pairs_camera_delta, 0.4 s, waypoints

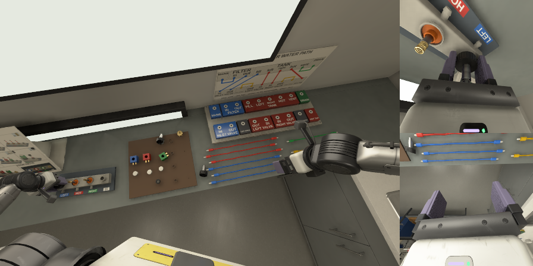R 307 97 504, -4 29 96, 94 -30 13, 94. L -690 251 734, 0 37 93, -76 61 -24, 40. Base. Head 12 69. Camera 837, 0 -36 -93

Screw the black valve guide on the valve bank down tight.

R: position x=+0 y=+0 z=+0 | L: position x=+0 y=+0 z=+0 rotation rx=+0.0 ry=+1.2 rz=+3.0 grip=+15 | base forward=+0 left=+0 turn_left=+0.0
